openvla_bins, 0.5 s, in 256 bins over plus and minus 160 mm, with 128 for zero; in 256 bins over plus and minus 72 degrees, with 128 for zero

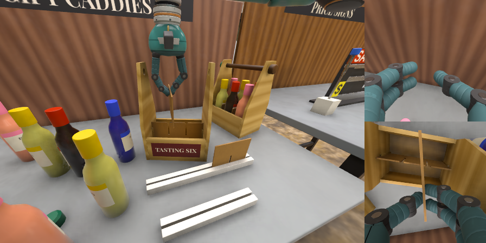R -38 -93 353, -3 85 52, -99 6 -16, 0, tips 0 -9 145, 12 5 146, -12 5 146. L -448 -197 260, -42 -3 90, 88 -23 41, 22, tips 0 20 145, 12 -19 147, -12 -19 146. Base. Head -22 29. Camera 283, 0 -88 -48

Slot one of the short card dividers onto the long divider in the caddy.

125 136 129 131 144 139 0 128 128 128 128 128 128 128 128 128 128 128 128 128 128 128 44 128 128 128 128 128 128 128 128 128 128 128 128 128 128
